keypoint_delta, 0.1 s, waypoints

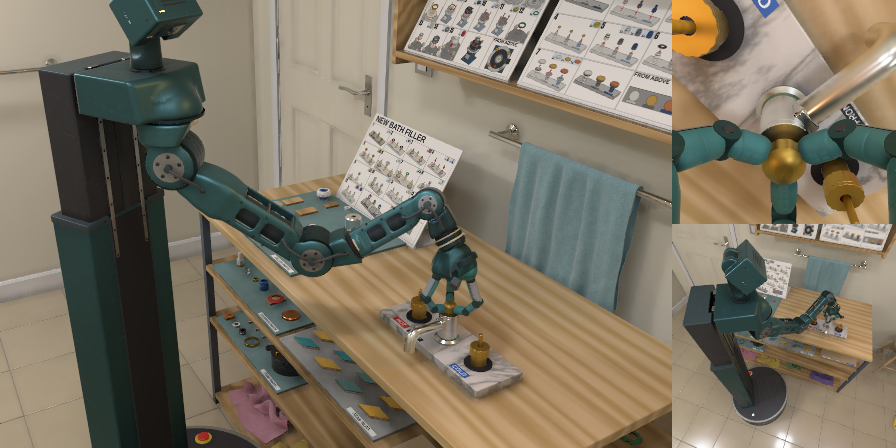R 253 805 1286, -1 100 1, -79 -1 61, 21, tips 0 -19 135, 17 10 134, -16 9 134. Base. Camera 899, 1 42 91, 100 -1 0

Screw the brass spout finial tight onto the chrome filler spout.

R500498501479499500524500498t500514491i481489485m518490485 B500500500
